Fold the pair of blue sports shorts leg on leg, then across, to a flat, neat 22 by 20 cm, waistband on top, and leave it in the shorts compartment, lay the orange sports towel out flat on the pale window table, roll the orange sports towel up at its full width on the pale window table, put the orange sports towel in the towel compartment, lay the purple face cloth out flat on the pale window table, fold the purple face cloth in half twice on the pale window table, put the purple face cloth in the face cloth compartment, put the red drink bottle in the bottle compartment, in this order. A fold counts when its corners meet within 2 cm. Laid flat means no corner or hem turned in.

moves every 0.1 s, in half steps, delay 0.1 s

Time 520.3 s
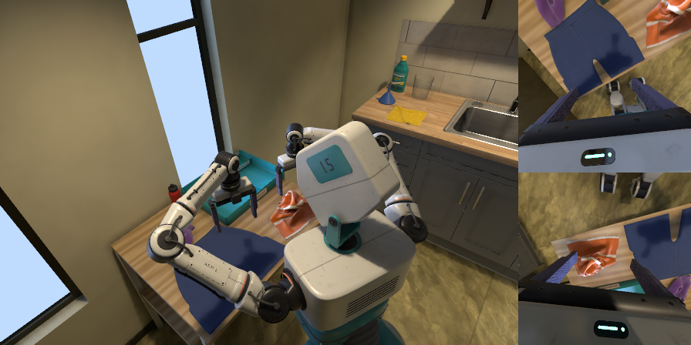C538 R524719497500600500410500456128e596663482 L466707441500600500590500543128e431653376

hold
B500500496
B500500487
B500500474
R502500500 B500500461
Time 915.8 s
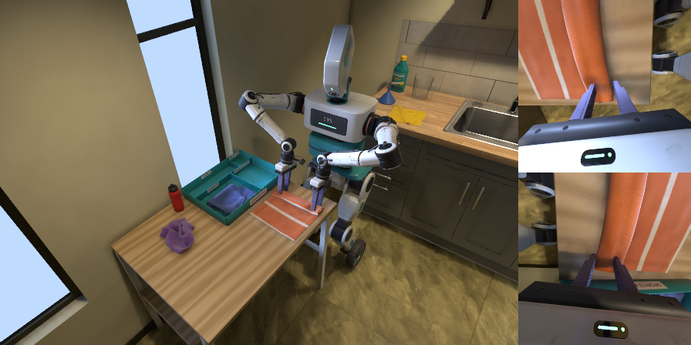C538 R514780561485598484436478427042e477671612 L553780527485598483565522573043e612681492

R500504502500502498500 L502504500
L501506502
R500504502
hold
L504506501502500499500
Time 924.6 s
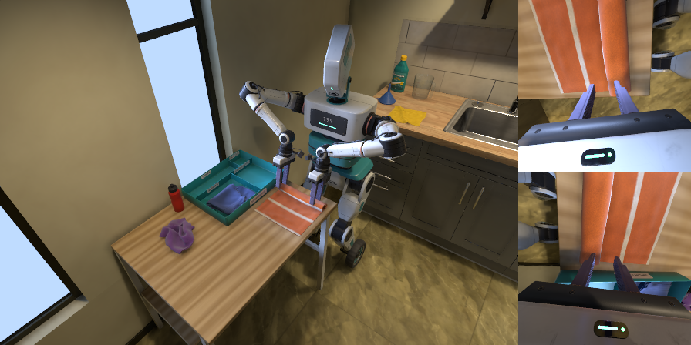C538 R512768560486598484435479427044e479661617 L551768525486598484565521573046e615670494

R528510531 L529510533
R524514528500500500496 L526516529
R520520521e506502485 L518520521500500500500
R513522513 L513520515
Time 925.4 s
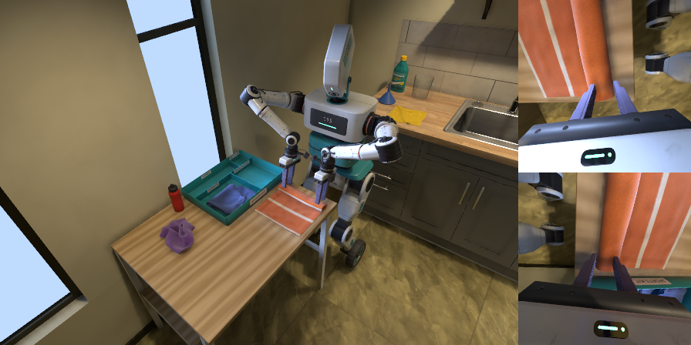C538 R520776568486598484435478427040e480664612 L558776533486598484565522573043e612675494

R500522500e491528496 L500522500500500500497
R500506500
hold
hold
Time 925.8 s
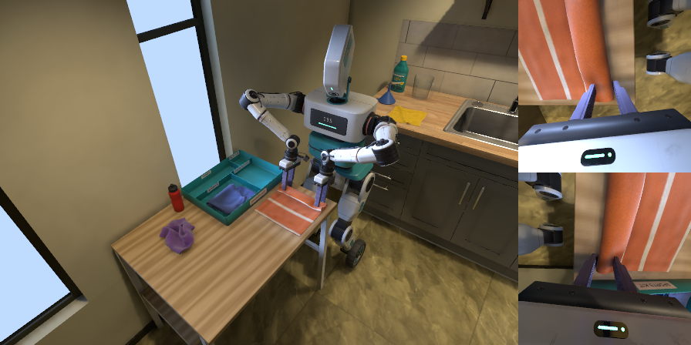C538 R519780567485598484435478427040e479669611 L558780533485597483565522573043e610678494

hold
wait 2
R500504502500500500500
L500504500
L500506500502500500500
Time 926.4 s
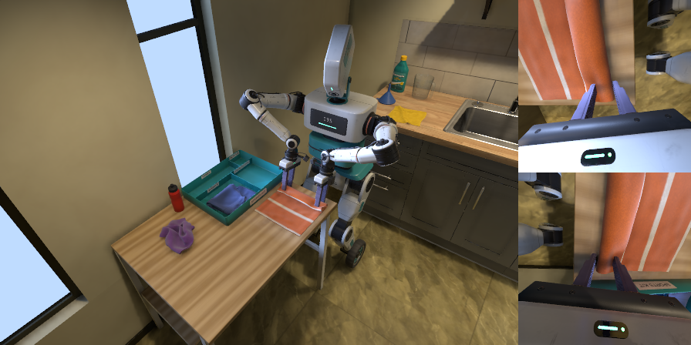C538 R519780567485597483435478427040e478669611 L558780533485597483565522573040e610678494

hold
R500504502 L502502500500500500500
hold
R498502501500500502495 L500504498500500500495
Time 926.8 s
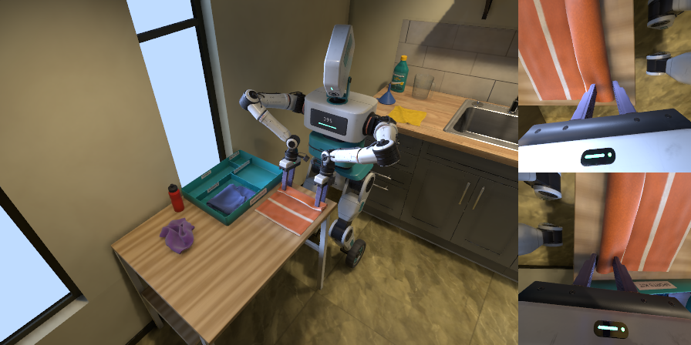C538 R519780567485597483435477427040e478669611 L558780533485597483564523573040e610678494

R496502499497502503500 L499506498498500501500
R494504499497502503490 L497504497495500503490
R495504497497500505500 L495502495495500505500
R496504499495500505494 L496504493495500505490
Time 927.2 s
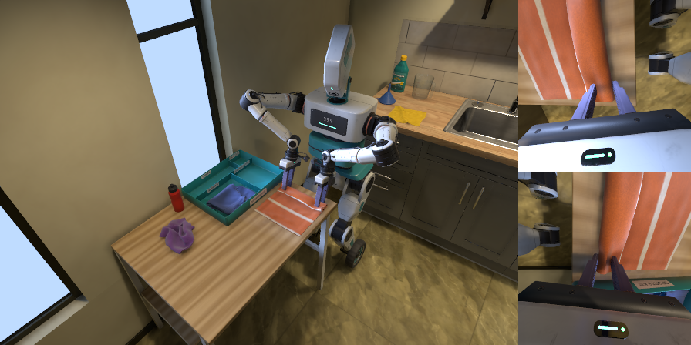C538 R519780567483597481435474428031e479670610 L558781533483597481564525572040e609679494

R494504499492500506500 L497504495492500506495
R495504497492500506494 L497504495492500508490
R495502497492500508500 L497504493492500508500
R495502497491500510492 L496502491490498508494
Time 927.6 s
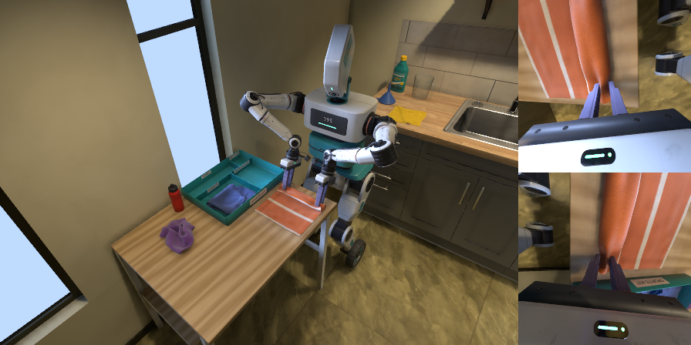C538 R518780566479594475437467429023e479671609 L557781532478595476563533571022e608680494

R493504494490500510500 L496502493488498507500
R493504496492500506491 L495504495490500506491
R496502499497502503491 L497506495495500503492
R496504499500502502492 L500506498500500500494
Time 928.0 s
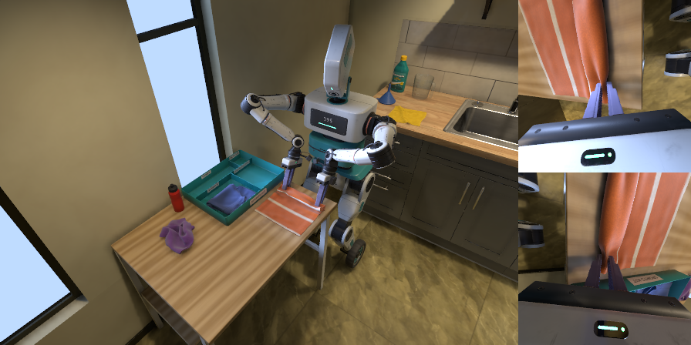C538 R518780565473591468440458432015e480672607 L556780531472591469560542568013e605681495

R498506500502500500493 L500504498500500500494
R498508501502500500494 L500504498500500500494
R498506500500500500494 L500506498
R498506500500500498493
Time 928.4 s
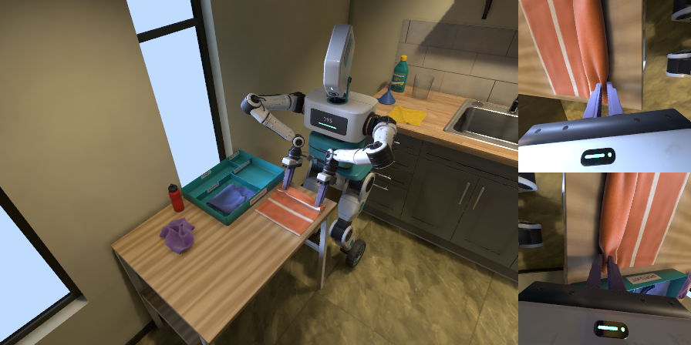C538 R517779565472591468440457432013e480672606 L556780531471590469560543568012e605682495

hold
R498506501502500500500
hold
hold
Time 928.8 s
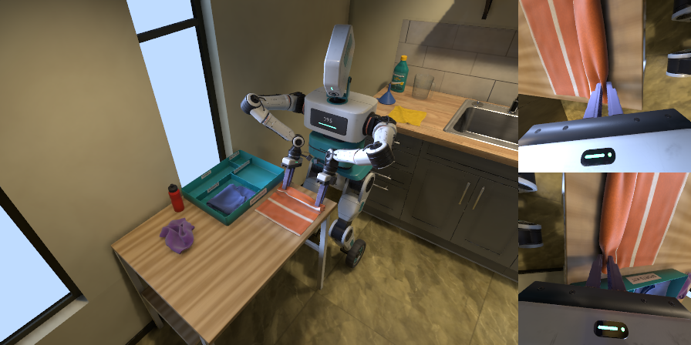C538 R517779565472590468440457432013e480672606 L556780531471590469560543568012e605682495

hold
hold
R500502502512500491500 L502498499510500490500
R499496504522500483500 L504490499519500480500
R501492506525502479500 L504486499524498477500
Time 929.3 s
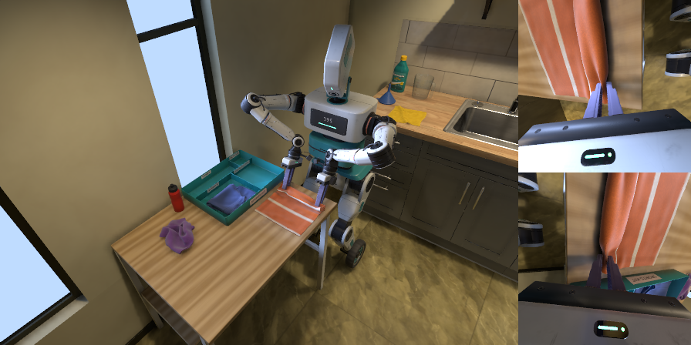C538 R517779565474592471439461431012e480671608 L556780531474592471561539569012e607680494

R503492507523502479500 L504484501523498479500
R503492505523500479500 L503486503523500481500
R503490505523500479500 L503488503521500480500
R503490505523500481500e494502509 L503490503521500480500
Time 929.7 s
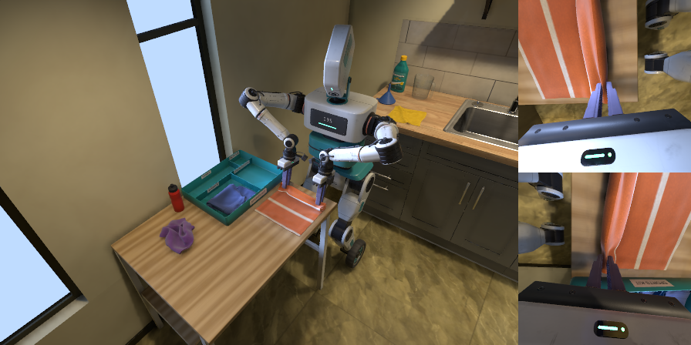C538 R518777566489599488434484426011e478668614 L557777532489599488565516574012e613676493

R504494507523500481500e495510503 L505492503523500479500
R506496508523500481500 L507496506523500479500
R506496508523500479500 L508496508521500480500
R504496507523500479500 L507496506521500480500
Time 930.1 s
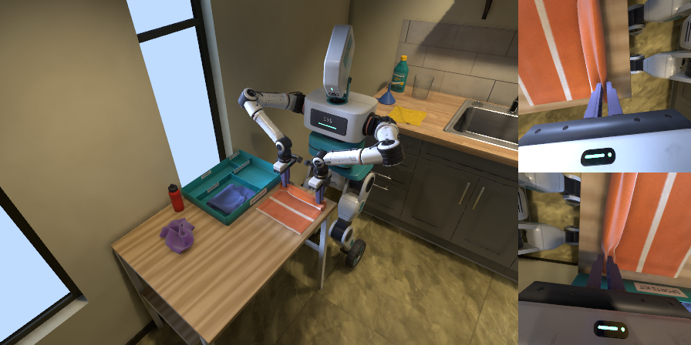C538 R519775568504600505433507426011e476670615 L558775533505600506566492575011e614678493

R504496507523500481500 L505496505521500478500
R501496504523500481500 L503496503523500479500e481518502
R500496502523500481500 L502496499523500481500
R497496497523500481500 L499496496521500480500
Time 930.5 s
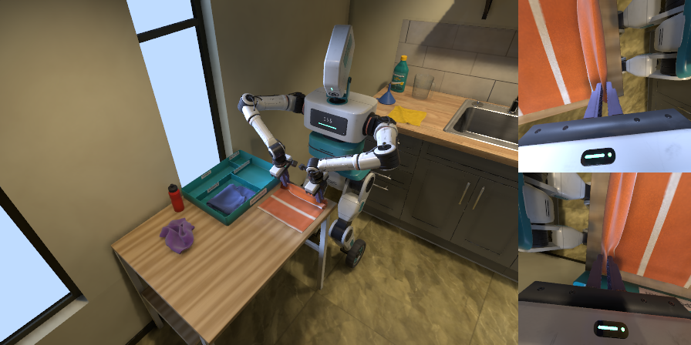C538 R520774569520595523436530429011e475676613 L559774534521595523563469571011e611683493

R493496494523498481500 L496496493521500480500
R491496494523498481500 L494498490521500480500
R490498491521500482500 L493498488521500480500
R487500487518500484500 L487500485516500483500
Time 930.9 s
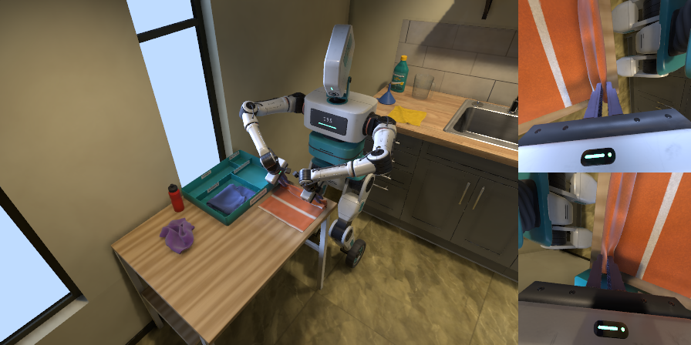C538 R519773568534586538443551436011e476684607 L558773533534586539557448564011e605689494

R482502481517500488500 L484504480513500487500
R478506479515500489500 L481506475513500489500
R479508477513498489500 L479506475511500488500
R479506477508498494500 L479508475506502491500
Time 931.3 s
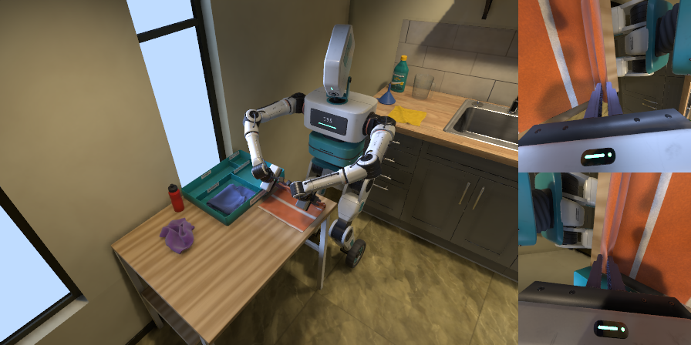C538 R515773564543576549449565444011e481692600 L555773528543576549550435557011e596697498

R478508479 L481508477
R480510479 L483510478
R484514482502500500500 L486514482
R494518492 L494518492
